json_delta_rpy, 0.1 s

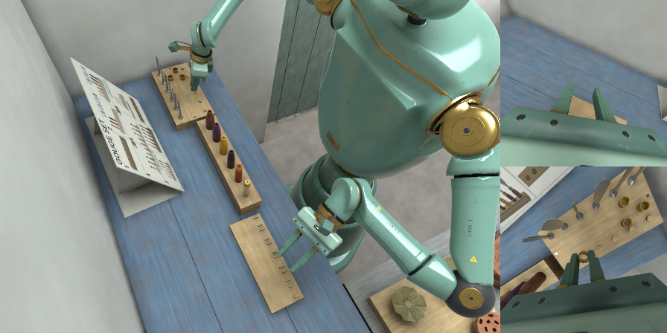R 402 -438 873, 20 -7 -98, -35 -94 0, 18. L 438 246 964, 78 19 -60, 25 -97 1, 36. Base. Camera 688 425 1814, -28 -45 -85, -89 45 6

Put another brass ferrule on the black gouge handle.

{"right": {"position": {"x": -0.6, "y": 20.7, "z": 9.2}, "grip": 0.00}}
